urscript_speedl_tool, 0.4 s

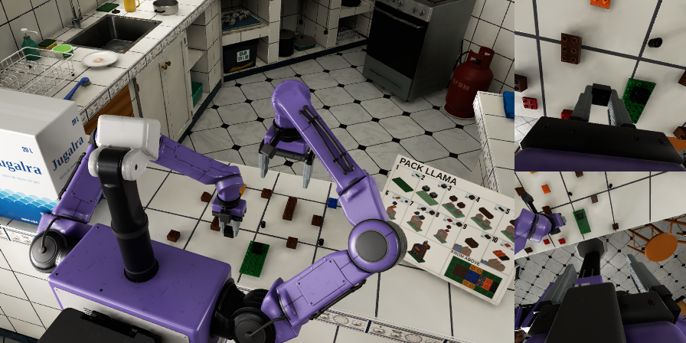R 76 668 775, 0 100 0, 94 0 -34, 94. L -70 1019 920, 0 100 0, 96 0 -27, 30. Base. Camera 1084, 1 65 76, 100 -2 0

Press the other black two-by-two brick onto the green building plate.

speedl(in_tool([0.000, 0.000, 0.000, 0.00, 0.00, 0.00]), a=5) # right
rq_move(0) # right
speedl(in_tool([-0.116, 0.155, 0.014, 0.00, 0.00, 0.00]), a=5) # left
rq_move(255) # left
set_base([0.000, 0.000, 0.000])
